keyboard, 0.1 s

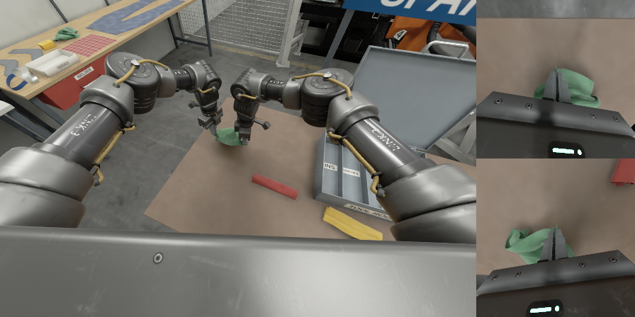R 30 595 466, 0 100 1, -10 1 -100, 2. L -118 597 527, 0 100 0, 59 0 81, 2. Base. Head 2 58. Camera 1494, 0 85 53, 100 0 0

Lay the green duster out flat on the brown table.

R> d2 r14 e2 x2 L> a2 r15 w3 q1 x2
